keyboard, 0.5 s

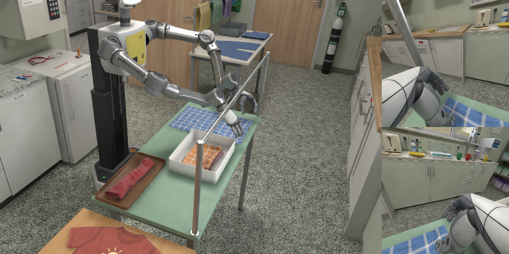R 297 952 1571, 37 91 20, 42 3 -91, 52, tips 13 17 134, 25 85 135, 6 85 135, -12 85 131. L 396 951 1802, 12 91 -40, -95 -2 -32, 52, tips 13 -17 134, 25 -85 136, 6 -85 136, -12 -85 131. Base. Camera 1847, 2 51 86, 100 -4 0

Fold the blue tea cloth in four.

R> a51 r11 w22 k9 q14 j4 x1 L> a51 r11 w21 i10 e14 l4 x1
